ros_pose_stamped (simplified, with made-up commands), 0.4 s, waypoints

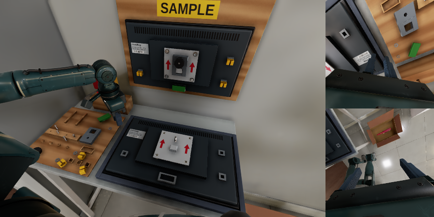R 305 -325 317, 0 0 -100, 0 -100 0, 110. L 425 371 94, 0 -1 -100, 52 85 -1, 24. Base. Head 24 41. Camera 106 34 530, 69 31 -66, 41 -91 0
right_pose: {position: {x: 0.3049, y: -0.3251, z: 0.3169}, orientation: {x: 1.000, y: 0.000, z: -0.001, w: 0.002}}
right_gripper: {position: 0.1100}
left_pose: {position: {x: 0.4250, y: 0.3712, z: 0.0944}, orientation: {x: 0.270, y: 0.963, z: -0.004, w: 0.001}}
left_gripper: {position: 0.0240}
base: {forward: 0.0000, left: 0.0000, turn_left: 0.000}
head: {pan: 0.419, tilt: 0.720}

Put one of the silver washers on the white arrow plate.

right_pose: {position: {x: 0.3051, y: -0.3247, z: 0.3169}, orientation: {x: 1.000, y: 0.000, z: -0.001, w: 0.002}}
left_pose: {position: {x: 0.4295, y: 0.4312, z: 0.0645}, orientation: {x: -0.028, y: 1.000, z: -0.003, w: -0.001}}
